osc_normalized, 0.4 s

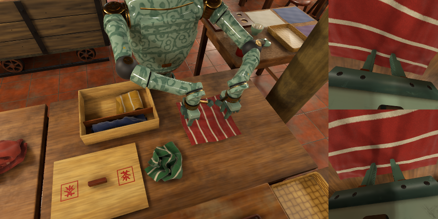R 528 1 14, 1 -1 -100, 100 0 1, 36. L 537 198 13, 1 -1 -100, -100 0 -1, 36. Base. Camera 1003 -285 813, -57 19 -80, 28 96 3

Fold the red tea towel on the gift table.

[0.000, 0.006, -0.021, 0.000, 0.000, 0.000, 0.47, 0.003, 0.000, -0.007, 0.000, 0.000, 0.000, 0.45, 0.000, 0.000, 0.000]
